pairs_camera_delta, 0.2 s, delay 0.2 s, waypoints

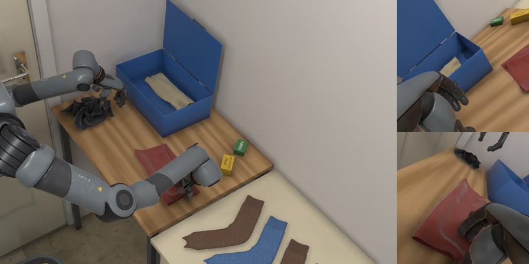R -50 196 1822, -8 69 72, -48 -66 58, 46, tips 17 16 123, 26 78 124, 6 78 125, -15 79 121. L -307 -99 1919, -14 74 65, -83 27 -49, 37, tips 16 -20 123, 26 -73 125, 6 -73 125, -15 -73 121. Base. Camera 2242, 7 -71 -70

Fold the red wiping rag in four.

R: position x=+0 y=+2 z=+3 grip=+1 thumb thumb_x=+0 thumb_y=-1 thumb_z=+0 index index_x=+0 index_y=+0 index_z=+0 middle middle_x=+0 middle_y=+0 middle_z=+0 ring ring_x=+0 ring_y=+0 ring_z=+0 | L: position x=+0 y=+0 z=+0 rotation rx=+0.1 ry=+0.4 rz=+0.5 grip=+1 thumb thumb_x=+1 thumb_y=+0 thumb_z=+0 index index_x=+0 index_y=+0 index_z=+0 ring ring_x=+0 ring_y=+1 ring_z=+1 | base forward=-1 left=+0 turn_left=+0.0
